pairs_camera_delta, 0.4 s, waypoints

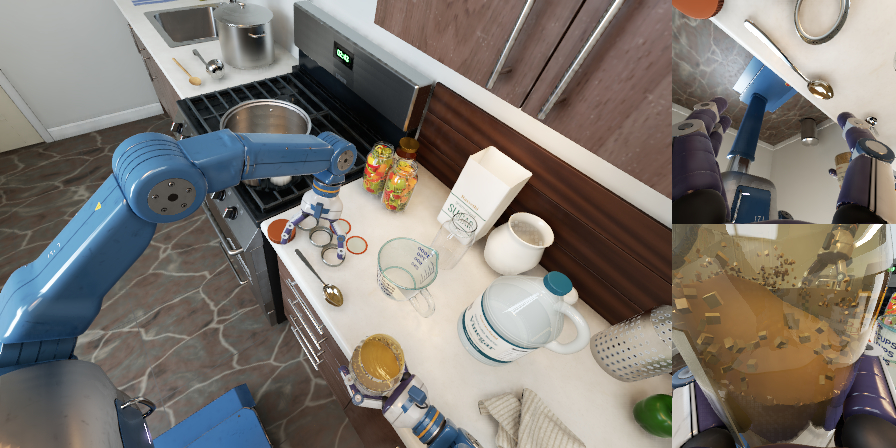R 50 260 619, -70 -58 41, 71 -56 42, 57, tips 0 -45 143, 12 30 144, -12 29 145. L -54 51 750, -21 82 52, 95 30 -8, 122, tips 0 70 146, 12 -69 147, -12 -69 147. Camera 1681, 8 -61 -79

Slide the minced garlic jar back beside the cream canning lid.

R: position x=-2 y=-2 z=+1 rotation rx=-0.1 ry=+0.6 rz=-0.4 grip=-15 thumb thumb_x=+0 thumb_y=+39 thumb_z=-9 index index_x=+0 index_y=-30 index_z=-9 middle middle_x=+0 middle_y=-30 middle_z=-9 | L: position x=-5 y=-18 z=-26 rotation rx=-9.1 ry=+37.1 rz=+5.0 grip=-1 thumb thumb_x=+0 thumb_y=-1 thumb_z=+0 index index_x=+0 index_y=+0 index_z=+0 middle middle_x=+0 middle_y=+0 middle_z=+0
